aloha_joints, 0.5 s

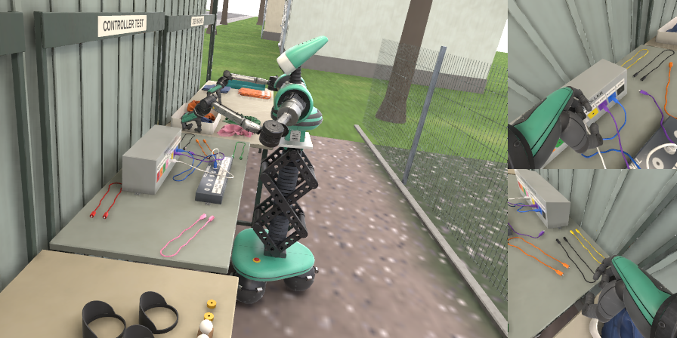R joints 64 79 -59 81 116 -67 -29, 489 -413 1035, -15 25 -96, 87 50 -1, 16, tips 17 25 107, 17 68 108, 6 44 75, -10 41 66, -21 39 60. L joints 40 67 -28 103 86 -65 11, 507 274 1048, -8 -30 -95, -95 31 -2, 14, tips 17 -26 106, 17 -68 108, 6 -43 74, -10 -41 66, -21 -39 60. Torso joints 316. Base. Camera 199 2206 1646, -1 -93 -36, -99 -4 13
[0.705, 1.165, -0.494, 1.806, 1.497, -1.131, 0.191, 0.15, 0.017, -0.026, 0.106, 0.017, -0.068, 0.108, 0.006, -0.043, 0.074, -0.010, -0.041, 0.066, -0.021, -0.039, 0.060, 1.122, 1.376, -1.032, 1.422, 2.033, -1.167, -0.509, 0.17, 0.017, 0.025, 0.107, 0.017, 0.068, 0.108, 0.006, 0.044, 0.075, -0.010, 0.041, 0.066, -0.021, 0.039, 0.060, 0.316, 0.000, 0.000, 0.000]

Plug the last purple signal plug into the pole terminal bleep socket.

[0.678, 0.975, -0.633, 2.107, 0.694, -1.192, 1.229, 0.15, 0.017, -0.026, 0.106, 0.017, -0.068, 0.108, 0.006, -0.043, 0.074, -0.010, -0.041, 0.066, -0.021, -0.039, 0.060, 1.122, 1.376, -1.032, 1.422, 2.034, -1.167, -0.510, 0.17, 0.016, 0.025, 0.106, 0.017, 0.068, 0.108, 0.006, 0.044, 0.075, -0.010, 0.041, 0.066, -0.021, 0.040, 0.059, 0.316, 0.000, 0.000, 0.000]
